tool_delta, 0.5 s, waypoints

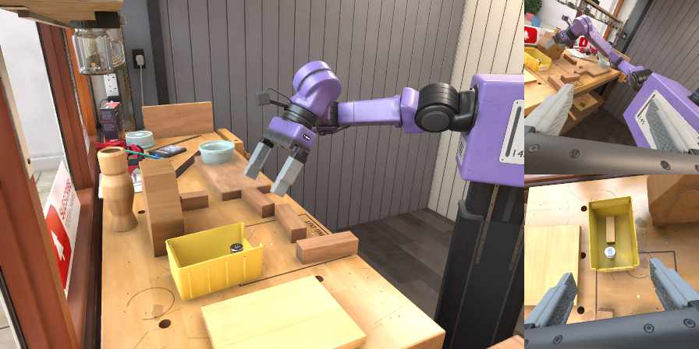R 3 262 634, -49 82 -29, -51 0 86, 94. L 628 91 456, -74 7 67, 64 -27 72, 94. Camera 1346, 0 37 93, 100 1 0

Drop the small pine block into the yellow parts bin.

done
